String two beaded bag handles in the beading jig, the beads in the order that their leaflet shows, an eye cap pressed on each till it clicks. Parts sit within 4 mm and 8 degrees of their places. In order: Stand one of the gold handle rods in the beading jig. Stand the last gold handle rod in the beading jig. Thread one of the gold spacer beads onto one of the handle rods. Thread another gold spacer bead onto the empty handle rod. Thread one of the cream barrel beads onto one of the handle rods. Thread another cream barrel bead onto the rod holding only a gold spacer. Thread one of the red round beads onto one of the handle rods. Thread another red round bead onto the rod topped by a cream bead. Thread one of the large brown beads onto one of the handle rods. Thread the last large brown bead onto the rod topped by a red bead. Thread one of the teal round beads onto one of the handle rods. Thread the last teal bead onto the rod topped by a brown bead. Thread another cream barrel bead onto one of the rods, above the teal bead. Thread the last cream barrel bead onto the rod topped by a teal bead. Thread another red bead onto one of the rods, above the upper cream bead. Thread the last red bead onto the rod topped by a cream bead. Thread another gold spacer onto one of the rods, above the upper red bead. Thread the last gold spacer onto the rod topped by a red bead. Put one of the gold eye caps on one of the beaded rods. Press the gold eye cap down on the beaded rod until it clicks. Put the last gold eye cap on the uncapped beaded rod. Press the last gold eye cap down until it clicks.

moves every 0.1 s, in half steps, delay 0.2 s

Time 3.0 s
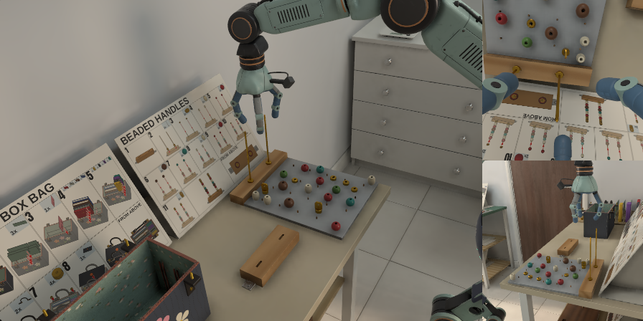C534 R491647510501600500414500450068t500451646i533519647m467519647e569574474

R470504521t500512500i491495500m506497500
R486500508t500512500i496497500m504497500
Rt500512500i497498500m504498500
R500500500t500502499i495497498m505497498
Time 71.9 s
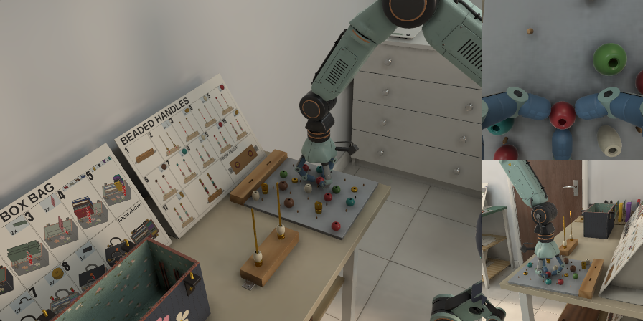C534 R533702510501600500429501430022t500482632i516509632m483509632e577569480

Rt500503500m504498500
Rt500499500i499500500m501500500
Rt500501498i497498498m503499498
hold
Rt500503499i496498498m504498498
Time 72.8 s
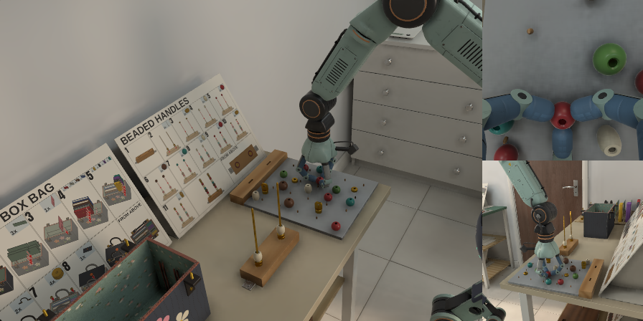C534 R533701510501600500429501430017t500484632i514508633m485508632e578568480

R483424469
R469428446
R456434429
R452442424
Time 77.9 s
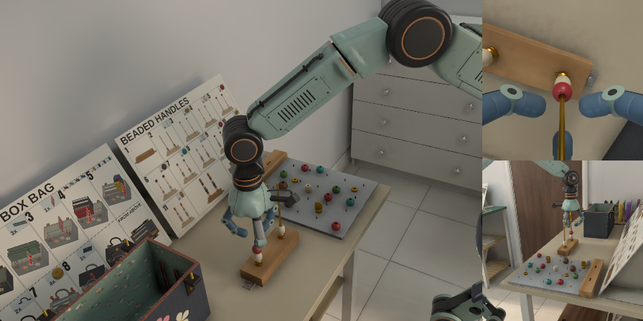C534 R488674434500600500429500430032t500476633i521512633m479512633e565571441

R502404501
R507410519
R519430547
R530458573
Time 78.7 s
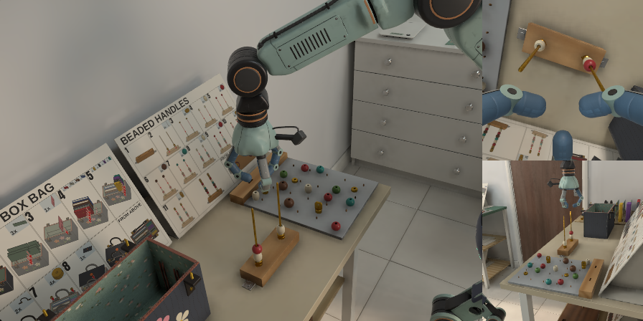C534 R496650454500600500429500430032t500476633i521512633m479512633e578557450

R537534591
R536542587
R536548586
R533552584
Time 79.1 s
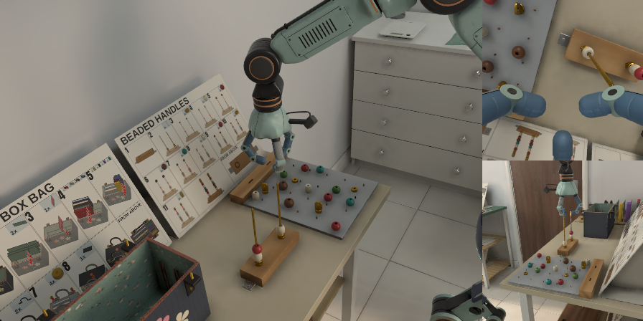C534 R503656472500600500429500430032t500476633i521512633m479512633e580556458

R533552582
R535552582
R533550582
R533552582
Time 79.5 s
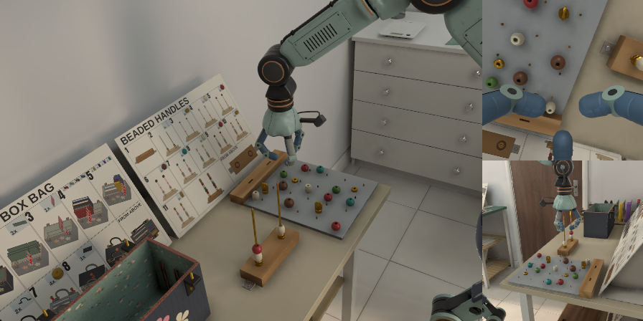C534 R511669494501600500429500430032t500476633i521512633m479512633e580559466

R533552584
R533550584
R533552584
R531552576
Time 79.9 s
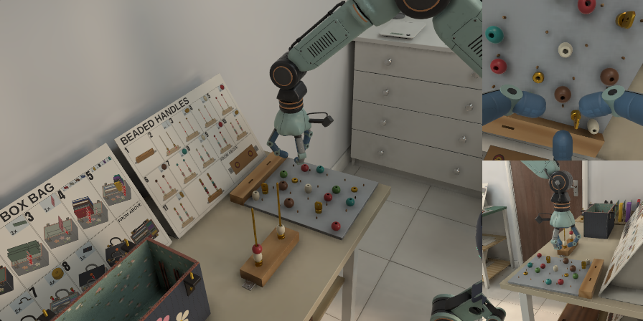C534 R518679510501600500429500430032t500476633i521512633m479512633e578565477

R527554567
R519548547
R508536521
R504522505
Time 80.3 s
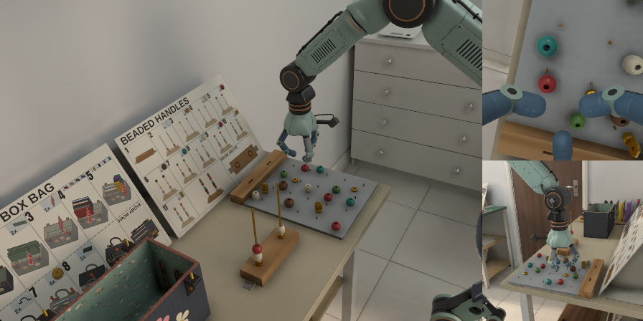C534 R524691526501600500429500430032t500476633i521512633m479512633e577573486

R500510500
hold
R500500500
hold
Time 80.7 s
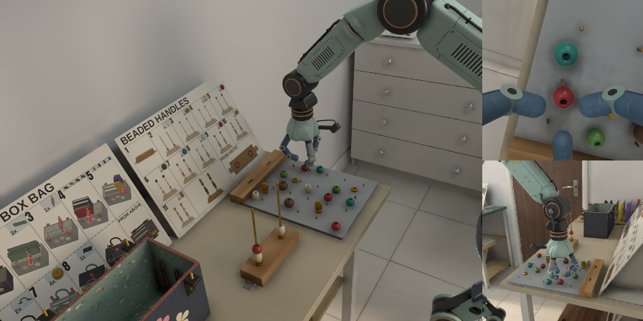C534 R525695528501600500429501430032t500476633i521512633m479512633e576575487

R500508500
R499522498
R499532498
R500530500
R500522500
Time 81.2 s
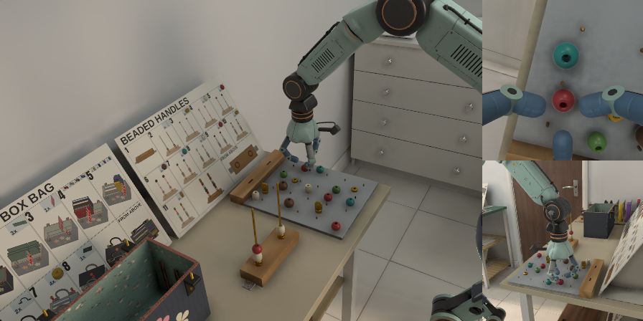C534 R525698528501600500429501430032t500476633i521512633m479512633e575577488

R500510500
hold
hold
Rt500506500i495497500m504497500
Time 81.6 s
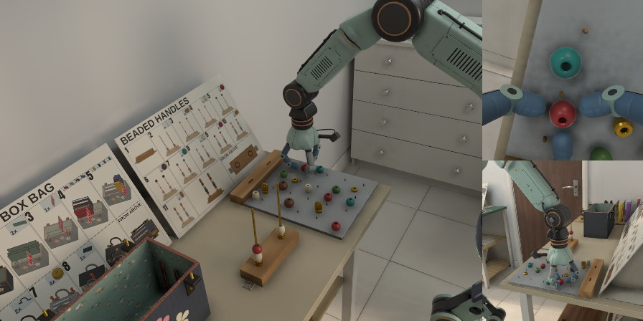C534 R525702528501600500429501430032t500476633i521512633m479512633e574579488

hold
Rm505497500
Rt500503500i495497500m505498500
Rt500503500i495497500m505498500
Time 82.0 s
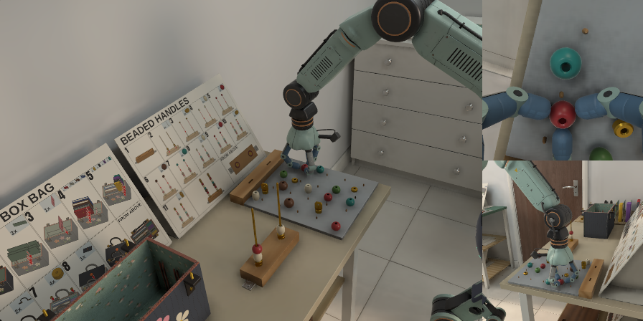C534 R525702528501600500429501430023t500481633i516509633m483510633e574579488

Rt500503500i495497500m505498500
Rt500499499i499499499m501499499
Rt500501498i496498497m504498497
Ri496498496
Ri497499498m503499498
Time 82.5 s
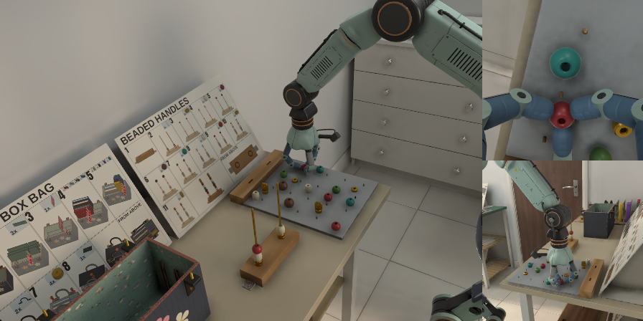C534 R525702528501600500429501430017t500482632i514507633m486508633e574579488

R500498500m502499498
R500488500
R499472498i498499499
R498448492
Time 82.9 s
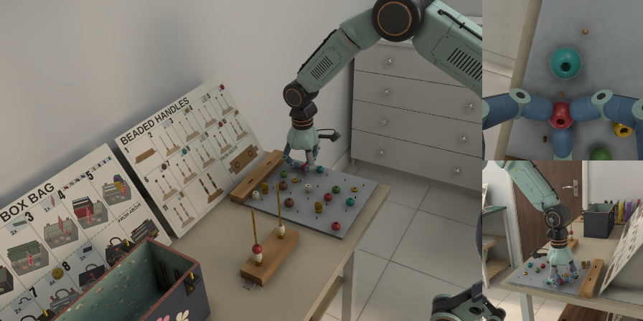C534 R525700528501600500429501430017t500482632i513508633m486508632e575578488

R495430481
R485428452
R476438428
R472448414m503498498
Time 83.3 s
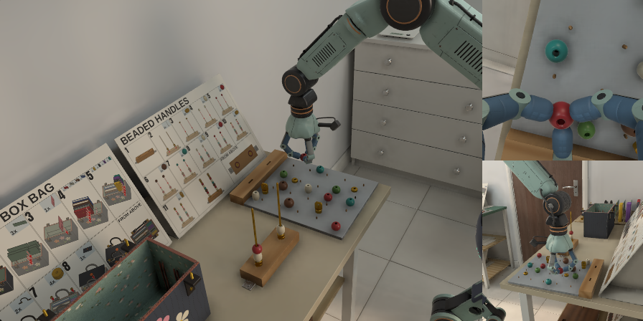C534 R523687522500600501429501430017t500482632i513508633m486508632e578569482

R471452410i497498498
R471454410
R471454410
R471452410
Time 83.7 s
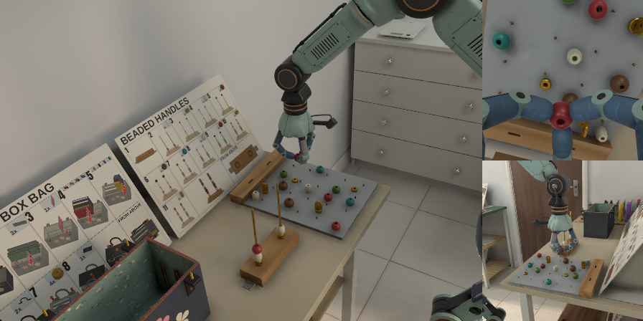C534 R517676503500600501429501430017t500482632i513507632m486508632e580561471

R471452410m502498499
R471454410m503498498
R469452411m502498499
R469454411m503498498
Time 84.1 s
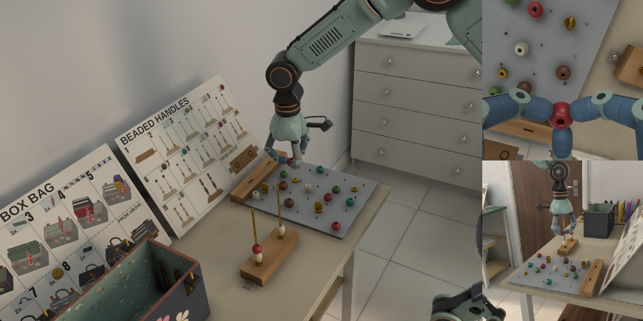C534 R511665482500600501429501430017t500482632i513507632m485508632e581556461

R471454410
R473456416
R476460428
R483472447
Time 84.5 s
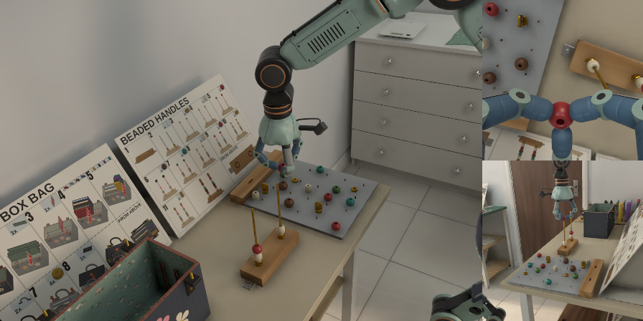C534 R505655463500600501429501430017t500482632i513507632m485508632e582553453

R490484470i498498498
R494492487i498498499m502498499
hold
Ri498499499
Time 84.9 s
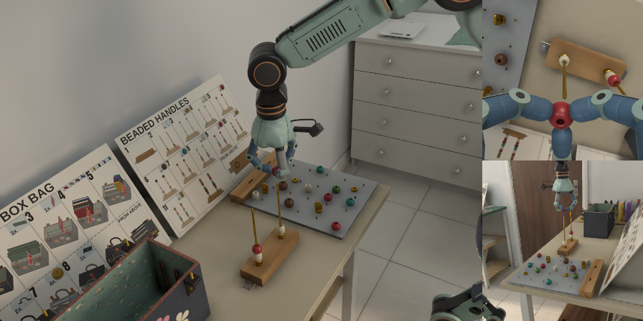C534 R502651455500600500429501430017t500482632i514507632m485508632e582553450

hold
R500502500
R499514498
R499526496
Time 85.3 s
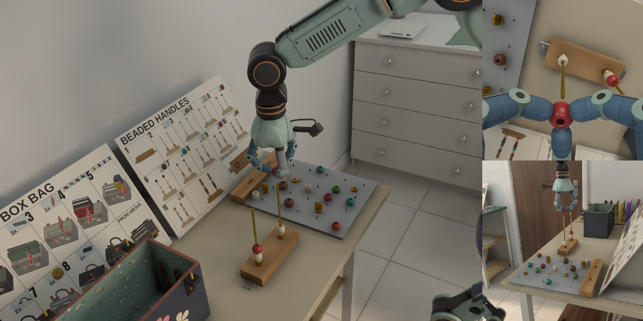C534 R502651455500600500429500430017t500482632i513507633m485507632e582553450

R499530498
R500534500
R500548500
R498562501
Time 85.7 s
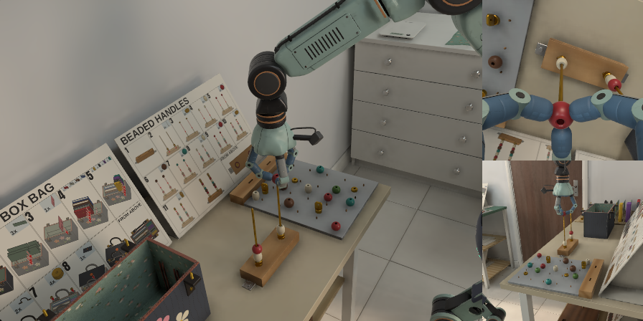C534 R502659454501600500429500430017t500482632i513507633m485507632e580555450

R500574500
R500578500
R500564500
R500544500
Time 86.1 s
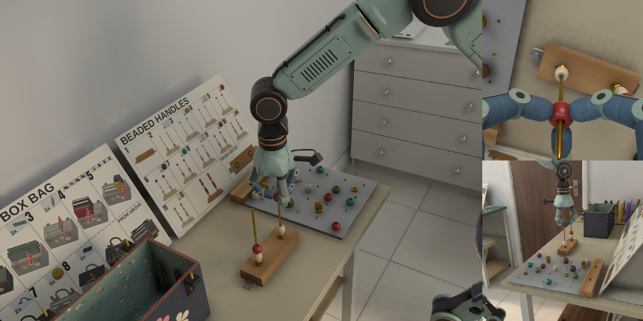C534 R502673454501600500429501430017t500482632i513507633m485507632e574561450

R500520500i499498499m502499499
hold
hold
Rt500501499i499499499
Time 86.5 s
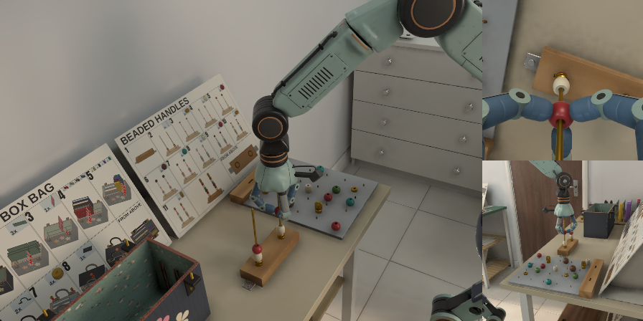C534 R502679454501600500429500430017t500482632i514507633m485508632e571563450

Rt500501500i499500500m501500500
Rt500499500i501501500m499500500
Rt500497500i503502500m497502500
Rt500494500i505503500m495503500
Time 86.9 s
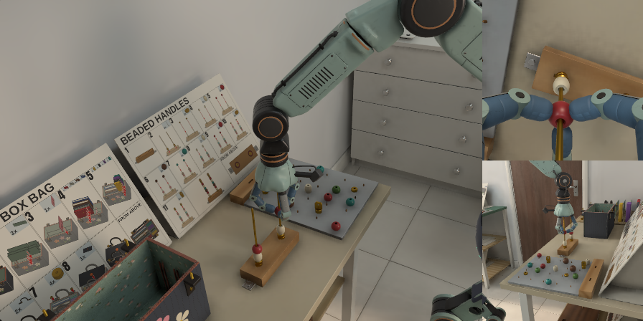C534 R502679454500600500429500430019t500481632i514508633m485508633e572563450

Rt500493500i508505500m493505500
hold
hold
hold
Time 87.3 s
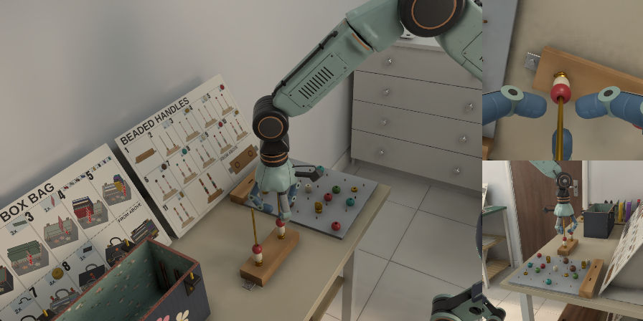C534 R502679454500600500429500430034t500474632i522512633m478512633e572563450

hold
hold
R500488500
R500472500
R500448500500504500500
